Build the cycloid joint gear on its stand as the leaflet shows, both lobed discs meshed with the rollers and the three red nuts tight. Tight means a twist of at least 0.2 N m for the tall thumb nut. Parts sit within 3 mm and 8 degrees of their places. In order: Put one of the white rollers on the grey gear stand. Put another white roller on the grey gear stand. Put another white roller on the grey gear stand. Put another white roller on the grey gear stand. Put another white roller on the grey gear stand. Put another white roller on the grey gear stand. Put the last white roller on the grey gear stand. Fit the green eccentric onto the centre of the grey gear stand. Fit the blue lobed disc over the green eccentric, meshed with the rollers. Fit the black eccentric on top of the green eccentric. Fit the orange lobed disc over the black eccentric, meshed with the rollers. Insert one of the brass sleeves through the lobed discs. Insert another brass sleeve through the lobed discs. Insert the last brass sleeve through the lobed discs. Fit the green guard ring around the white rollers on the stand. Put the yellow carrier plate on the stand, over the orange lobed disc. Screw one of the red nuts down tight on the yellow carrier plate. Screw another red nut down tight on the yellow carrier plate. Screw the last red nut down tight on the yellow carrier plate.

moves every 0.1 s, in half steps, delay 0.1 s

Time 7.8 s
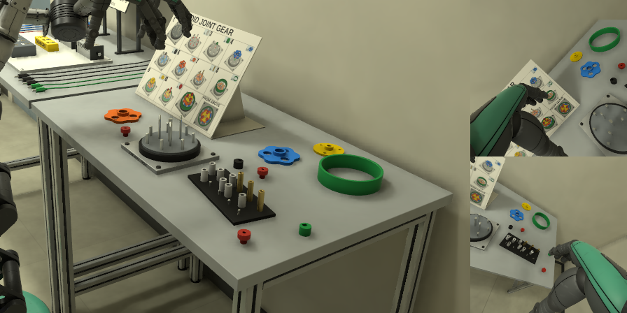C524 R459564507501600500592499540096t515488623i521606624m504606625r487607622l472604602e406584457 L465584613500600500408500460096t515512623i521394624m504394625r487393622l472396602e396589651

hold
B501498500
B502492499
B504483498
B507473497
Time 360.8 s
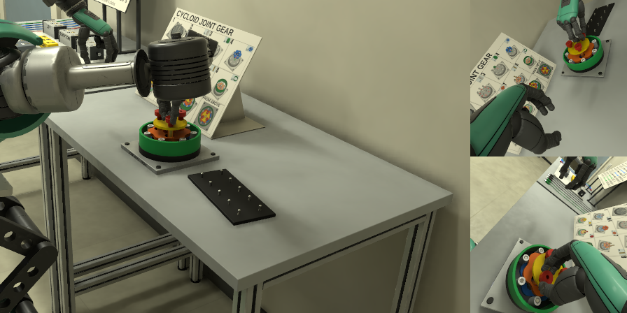C524 R473627583500600499465501593017t515532624i523562625m507564626r490542556l478541551e485565479 L417613638500600500400501509036t515479625i524428626m506428625r490460566l479461559e310578636

R500500500500580500500
R500500498500576500500
R500500498500574500500e489468508
R500500498500578498500e499496518
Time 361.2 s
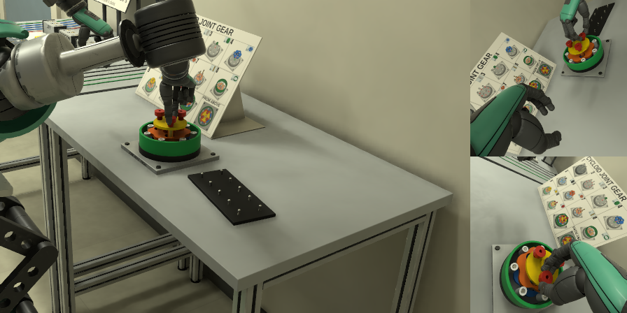C524 R472627583499600500517500598017t515532624i524562625m507565626r490542556l478541551e481552479 L417613639501600500400501509036t515479625i524428626m506428625r490460566l479461559e311578636

R502500500500588498500
R502500500500598498500
R502500500500608498500e487476581
R502500500500618500500
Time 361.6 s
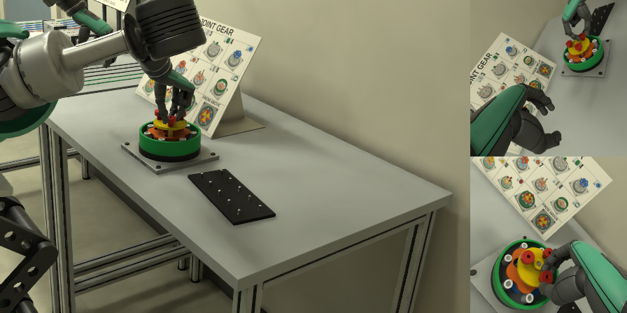C524 R472627583499600501574500567017t514532624i524562625m508565626r490542556l478541551e480551489 L417613639500600500400501509036t515479625i524428626m506428625r490460566l479461559e310578636

R502500500500624500500e471482612
R504500497498624500500t508534484i497484493m497479490r500501499
R503498493498612498500e469504596
R503498491498596500500i498488495m498478490
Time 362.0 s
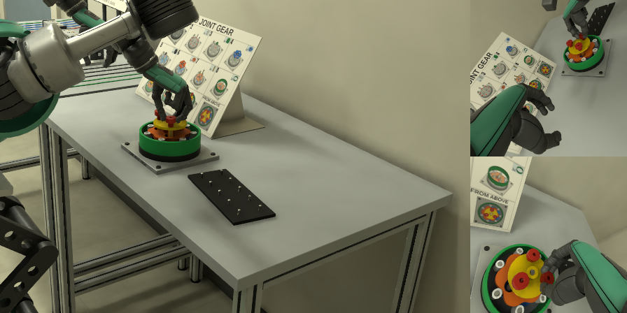C524 R473627585500600502600500491015t512532624i523558624m505566626r490542556l478541551e475549510 L417613639500600500400501509036t515479625i524428626m506428625r490460566l479461559e310578636

R501498492498578500500
R503498491498568500500t512533485e483512543
R501498492498560500500
R500498490498554502500t515534485m498477489
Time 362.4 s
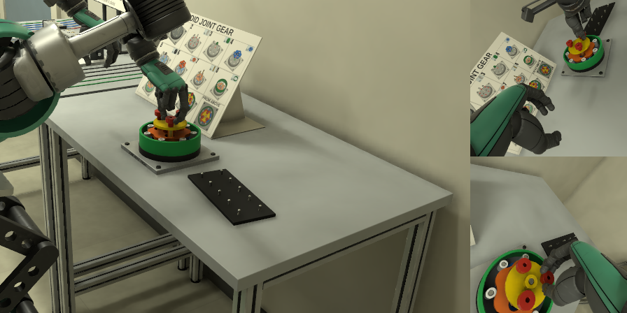C524 R473627585501600502584500445014t508533624i525557624m507566626r490543556l478541551e471552520 L417613639500600500400500509036t515479625i524428626m506428625r490460566l479461559e311578636

R498498490500536502500t517534485
R499498492500518502500
Rt516535484i495485494m503483492
Rt509535484
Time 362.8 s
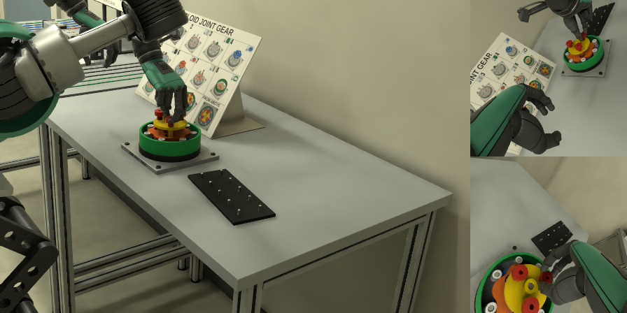C524 R473627584501600501574500432014t516532625i525560625m502562625r490543556l478541551e470554522 L417613639500600500400500509036t515479625i524428626m506428625r490460566l479461559e311578636

hold
R499500494500510500500
R499500494500522500500t507534484m502482491
R499500494500536502500
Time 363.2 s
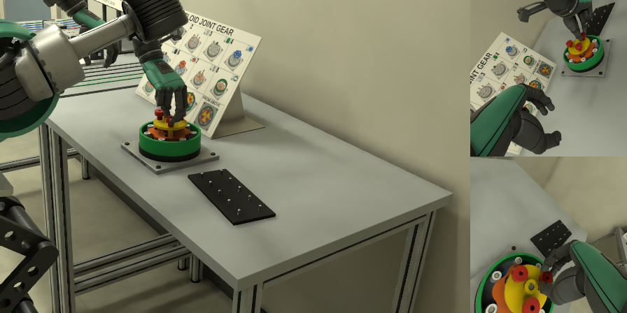C524 R474627584502600502569500428013t520533624i524559625m504563626r490543556l478541551e470555523 L417613639500600500400501509036t515479625i524428626m506428625r490460566l479461559e310578636

R497500494500544502500
R491498495500532502500t494525487i498488495
R488498500500514502500t492515492
Rm499486494
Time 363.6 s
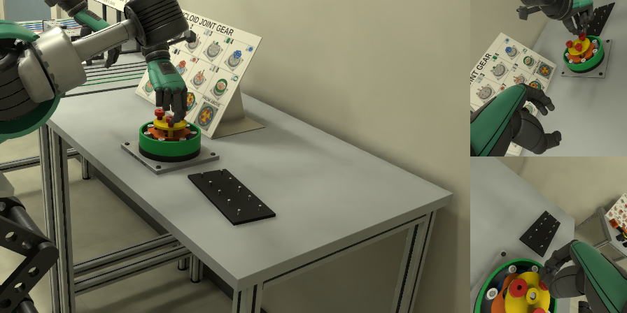C524 R475627583502600501552500414000t527552617i522555623m506558624r490543556l478541551e470557525 L418613638500600500400500509036t515479625i524428626m506428625r490460566l479461559e311578636

Rt493514493i499488496
Rt495513493m500485493
Rt495506497i499491497m501490495r500500501l500500501
Rt492489504i500502500m501501499r500498506l501498503
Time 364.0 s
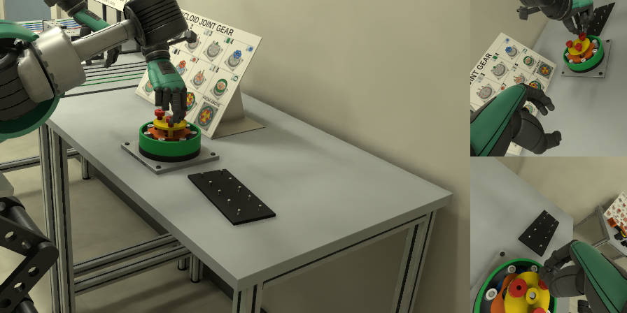C524 R475627583502600500551499414000t529552618i522557625m507558624r490543556l478541551e470557525 L417613638500600500400500509036t515479625i524428626m506428625r490460566l479461559e311578636

Rt490473507i501512501m499511501r500498505l501498505
Rt489469507i501513501m500513501r500498508l501498507
Rt487464507m500512501
Rt485465505m500505500r500500504
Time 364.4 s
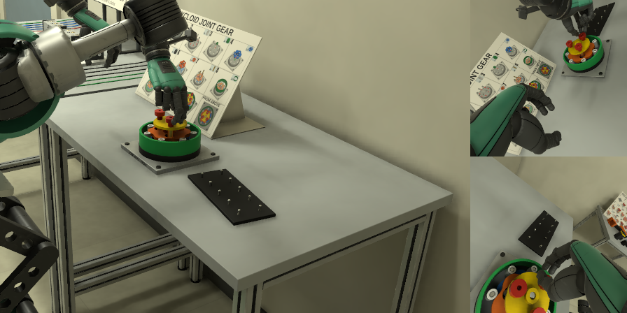C524 R475627583502600501551500414021t526534622i523569626m507570625r490540564l479539558e469557525 L417613638500600500400500509036t515479625i524428626m506428625r490460566l479461559e310578636

Rt483472502m500501500
Rt494497500m500499500l500500501
Rt497503500
R496500501500494502500t498506500
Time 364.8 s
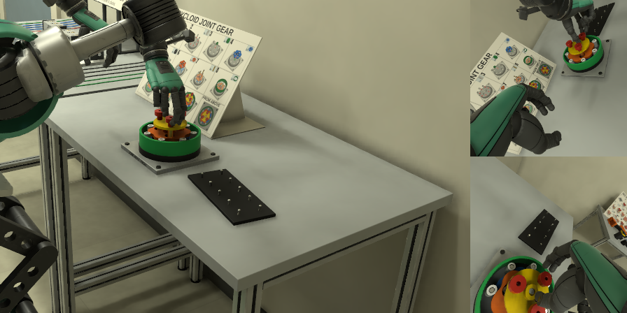C524 R474627583501600501552500414039t513516624i523570626m507571625r490540566l479539560e469557526 L417613638500600500400500509036t515479625i524428626m506428625r490460566l479461559e310578636

R496498501500480500500t501506500e499488494
R498498500502462500500t502504500
R500498498500430500500
R502498498500402500500e516466449
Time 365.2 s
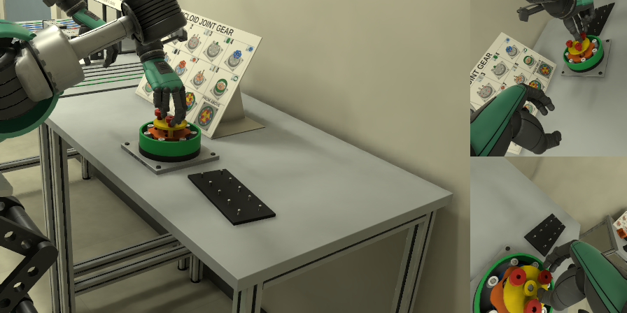C524 R473627584501600501573500431034t514522624i523570626m507571625r490540566l479539560e470554522 L417613639501600500400501509036t515479625i524428626m506428625r490460566l479461559e310578636

R500500498500384500500
R499500496500382500500
R497498496500416500500e520484436
R500498498500462500500
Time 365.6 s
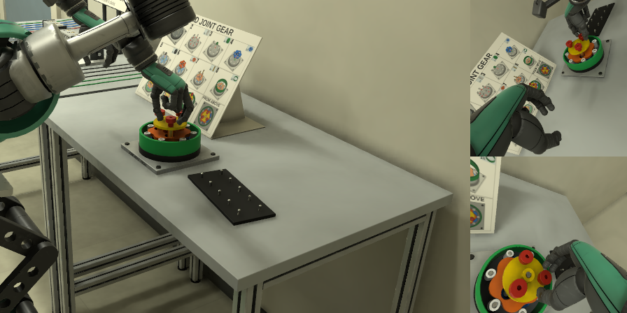C524 R473627583500600501600500499033t515522624i523570626m507571625r490540566l479539560e475549508 L417613638501600500400501509036t515479625i524428626m506428625r490460566l479461559e311578636

hold
hold
hold
hold
